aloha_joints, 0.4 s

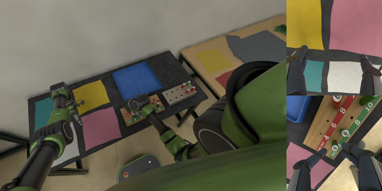R joints -12 -11 107 18 -61 149, 445 -119 100, 1 -2 -100, -79 -62 1, 36, tips 0 -27 145, 12 26 147, -12 26 146. L joints 0 39 37 0 -116 0, 600 221 85, 0 0 -100, -100 0 0, 126, tips 0 75 145, 12 -74 147, -12 -74 147. Torso joints 816. Base. Camera 95 -29 945, 45 -22 -86, -43 -90 0
[0.000, 0.681, 0.641, 0.000, -2.018, -0.002, 1.00, 0.000, 0.075, 0.145, 0.012, -0.074, 0.147, -0.012, -0.074, 0.147, -0.202, -0.187, 1.874, 0.315, -1.065, 2.603, 0.29, 0.000, -0.027, 0.145, 0.012, 0.026, 0.147, -0.012, 0.026, 0.146, 0.816, 0.000, 0.000, 0.000]

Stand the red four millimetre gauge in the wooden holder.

[0.000, 0.681, 0.642, 0.000, -2.018, -0.002, 1.00, 0.000, 0.075, 0.145, 0.012, -0.074, 0.147, -0.012, -0.074, 0.147, -0.011, -0.201, 1.958, 0.415, -1.201, 2.438, 0.29, 0.000, -0.027, 0.145, 0.012, 0.026, 0.147, -0.012, 0.026, 0.147, 0.816, 0.000, 0.000, 0.000]
